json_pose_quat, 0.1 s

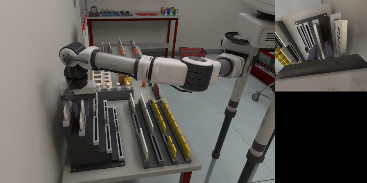R 827 227 194, 0 0 -100, 98 22 0, 24. Base. Camera 610 822 656, 3 -86 -52, -100 -5 3
{"arm": {"position": [0.827, 0.227, 0.194], "rotation": [0.001, 0.624, 0.781, 0.000], "gripper": 0.024}, "base": [0.000, 0.000, 0.000]}

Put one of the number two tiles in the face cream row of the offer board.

{"arm": {"position": [0.823, 0.224, 0.224]}}
